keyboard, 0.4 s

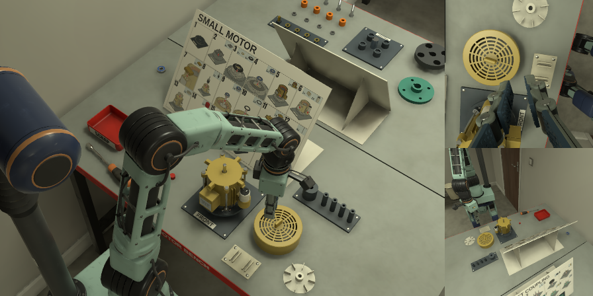R 135 1229 779, 1 100 0, -27 0 -96, 20. Base. Camera 1458, 1 78 62, 100 -1 0

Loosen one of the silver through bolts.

> a82 f5 w77 e37
